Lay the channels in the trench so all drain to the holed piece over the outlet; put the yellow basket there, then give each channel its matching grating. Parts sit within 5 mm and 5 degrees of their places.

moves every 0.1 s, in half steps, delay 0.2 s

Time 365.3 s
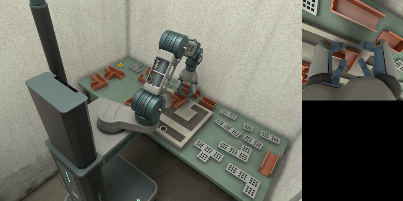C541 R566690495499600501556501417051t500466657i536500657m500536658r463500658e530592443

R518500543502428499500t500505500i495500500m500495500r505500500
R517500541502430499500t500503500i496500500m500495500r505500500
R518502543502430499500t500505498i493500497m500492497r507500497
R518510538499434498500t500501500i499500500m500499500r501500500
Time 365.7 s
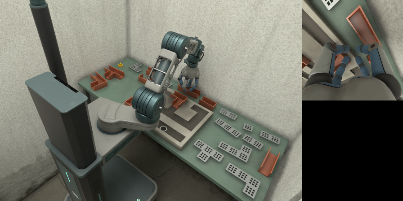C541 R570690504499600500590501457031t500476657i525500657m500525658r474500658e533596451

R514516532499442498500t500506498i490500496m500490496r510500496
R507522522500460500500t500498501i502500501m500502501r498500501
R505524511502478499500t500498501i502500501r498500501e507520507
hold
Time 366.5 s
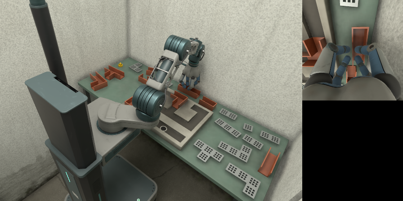C541 R574695513500600500600500507026t500477657i522500657m500522657r478500657e536602458

hold
R500504500500498500500
R500508500
R500518500
R500526500
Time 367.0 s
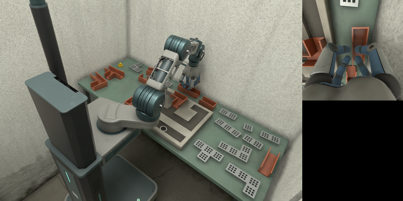C541 R574696513500600500600500508026t500477657i522500657m500522657r478500657e536602458

R500530500
R500528500
R499518498
R500508500t500505500i496500500m500496500r504500500
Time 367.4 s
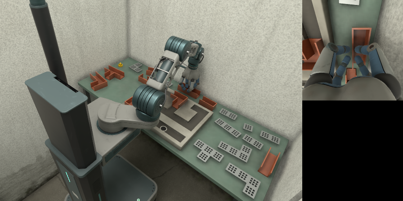C541 R574701513500600500600500508026t500477657i522500657m500522657r478500657e537605459

R500502500
Rt500505500i496500500m500495500r504500500
Rt500505500i496500500m500495500r504500500
Rt500505500i496500500m500495500r504500500
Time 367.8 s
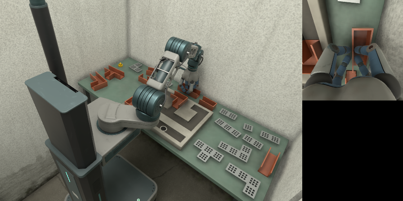C541 R574703513500600500600500508020t500481658i520500657m500520657r480500657e537605459

Rt500505500i496500500m500495500r504500500
Ri495500500m500500499r504500500
Rt500500499i501500500m500501499r504500500
Ri501500499r505500500
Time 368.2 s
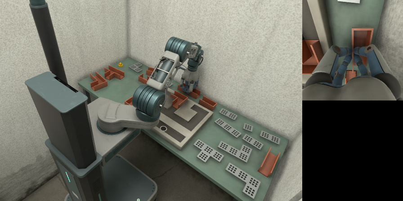C541 R574703513500600500600500508011t500487658i515500658m500516658r486500657e537605459

Rt500512494i483500491m500482492r515500492
Rt500523487i467500479m500467480r528500480
Rt500525484i463500473m500463474r533500473
R500498500t500525484i464500473m500465473r534500473
R500486500m500465473r534500473
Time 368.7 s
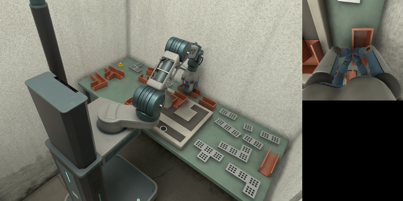C541 R574703512500600500600500508005t500489656i512500656m500512656r489500657e537605459

R494472499t500525483i464500472m500464472r534500472
R476448496i463500471r535500471
R452430493501500497500t500526482i463500470m500463471r536500470
R420424490t500527481i461500468m500462469r537500468
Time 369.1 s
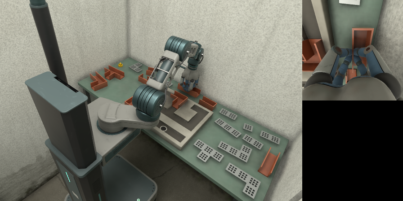C541 R572697512500600500600500508004t500490656i512500656m500512656r489500656e535602458

R393436486502502499500
R379462483
R376484483
R386496486500502500500e450480468
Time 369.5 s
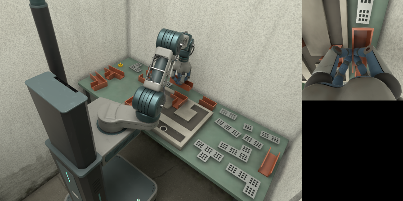C541 R551685509502600502600498507004t500490656i512500656m500512656r489500656e523590449

R404500488502502499500
R437506491
R466510496
R487508499
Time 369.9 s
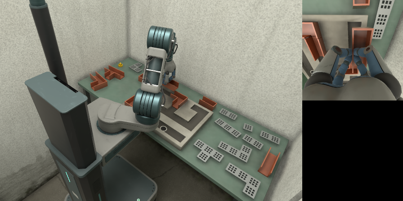C541 R531685507503600502600497506004t500490656i512500656m500512656r489500656e514586443

hold
R500500500
hold
hold
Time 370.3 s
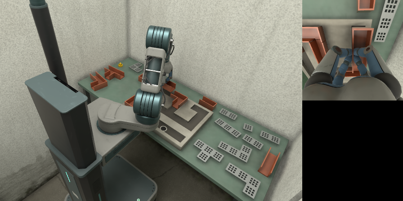C541 R530686507502600502600498506004t500490656i512500656m500512656r489500656e514586443

hold
R500502500501500502500t500526482m501462469r537500467
R500506500
R502510499
R500512500
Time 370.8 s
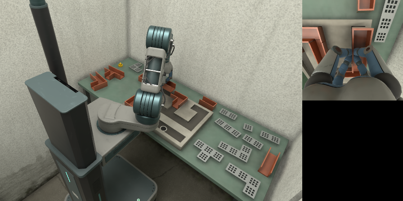C541 R530687507501600502600499506004t500490656i512500656m500512656r489500656e514587444

R500518500
R500522500
R500524500
R500526500
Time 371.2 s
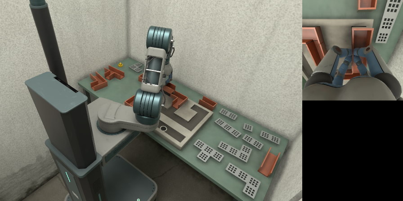C541 R530691507501600502600499506004t500490656i512500656m500512656r489500656e514588445

R500524500
R500522500
R500518500
R500514500
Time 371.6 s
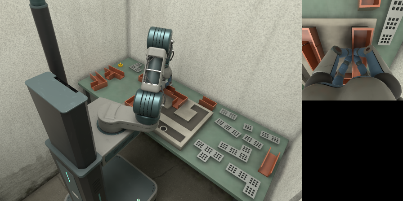C541 R530696507501600502600499506004t500490656i512500656m500512656r489500656e515589448

R500508500
R500504500m501462468r538500466
Rm501462468
Rm501462468
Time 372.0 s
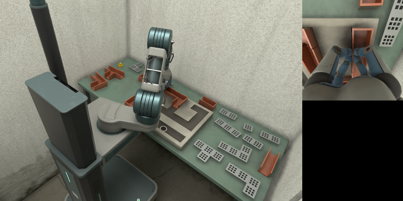C541 R530698507501600503600499506004t500490656i512500656m500512656r490500656e515590449

Rm501462469
Rm501462469
Rm501462469
Rm501462469
Rm501462469
R500502500498500501500t500514492i478500486m501479486r522500485
Rt500501500i499500500m500500499r501500500
Rt500498500i502500500m500502500r498500500
Rt500496500i504500500m500504500r496500500
Rt500492500i506500500m500506500r493500500
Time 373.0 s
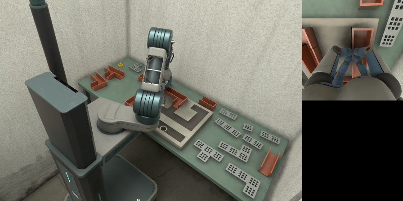C541 R530698507501600502600499506007t500488657i514500657m500514657r488500657e516590449

Rt500491500i507500500m500507500r492500500
Rt500494500i506500500
Rt500498501i502500501m500502501
R500492500m500500501r499500501
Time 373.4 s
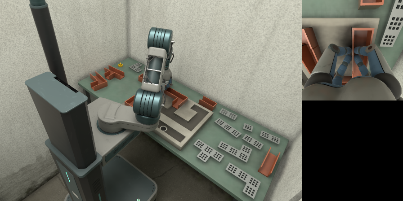C541 R530698507501600502600499506022t500480657i520500657m500521657r481500657e516590449

R500480500i499500500
R498468504500498500500m500499500
R497460509500496500500
R491466530500492500500t500499500i501500500m500501500r499500500
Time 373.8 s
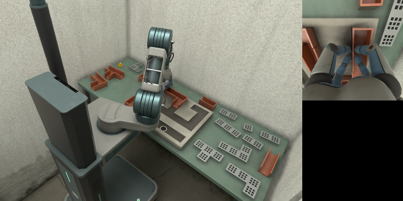C541 R530696507501600502600499506024t500479658i521500658m500521658r479500658e515589448

R482482557500488500500
R473496587497484499500
R467502603497480499500i501500500
R465502611500480500500
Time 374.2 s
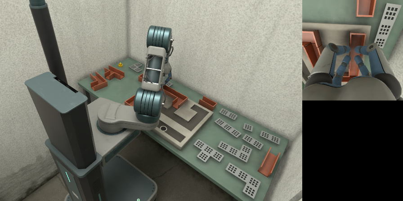C541 R527690515501600502599499513025t500478658i522500657m500522658r478500658e514590455

R463500612500480500500e487544590
R463500615500480500500
R464500614500480500500
R464504607500480500500
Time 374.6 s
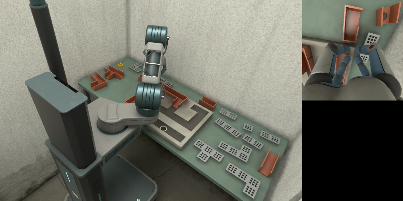C541 R520690539500600500596500528026t500478658i522500657m500522658r478500658e511599475

R469514595502480499500
R477520570503484501500
R488524541503490501500
R496520517
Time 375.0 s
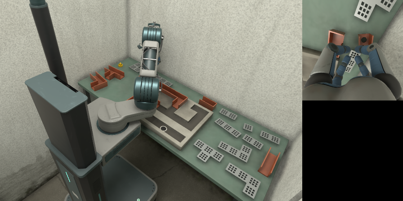C541 R512692560500600500591500542026t500478658i523500657m500522658r478500658e507608492

hold
hold
R500500500500500500500
hold
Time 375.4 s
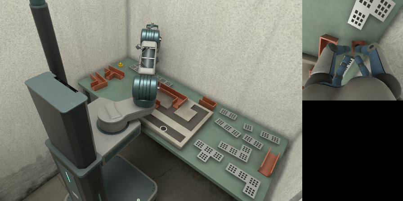C541 R511695564500600501590500544026t500478658i523500657m500522658r478500658e507610494

R500500500
hold
hold
hold
R502502499
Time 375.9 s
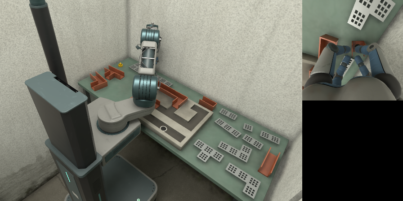C541 R511695564500600500590500544026t500478658i523500657m500522658r478500658e507610494

R501506497499498498500
R501518497
R499526498500500500500
R500530500
R502528499
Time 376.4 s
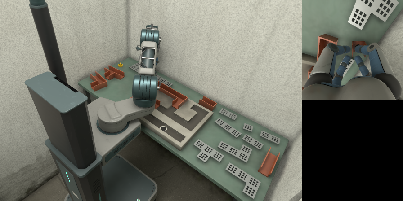C541 R511698564500600500589500545026t500478658i523500657m500522658r478500658e506611495

R500518500
R500508500t500506500i495500500m500495500r506500500
hold
Rt500506500i495500500m500495500r506500500
